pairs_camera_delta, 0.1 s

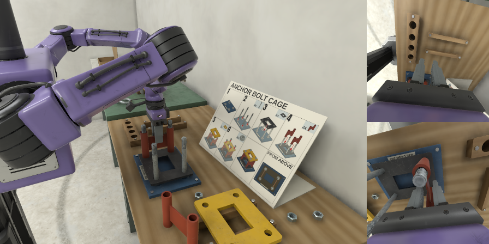R -96 59 896, 1 90 43, -37 -40 84, 26. L -169 -142 1060, 1 90 43, 93 -17 33, 20. Base. Camera 538, -1 -90 -43

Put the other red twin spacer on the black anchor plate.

R: position x=+0 y=-14 z=-7 rotation rx=+0.1 ry=+0.0 rz=-0.1 | L: position x=+0 y=+0 z=+0 | base forward=+0 left=+0 turn_left=+0.0
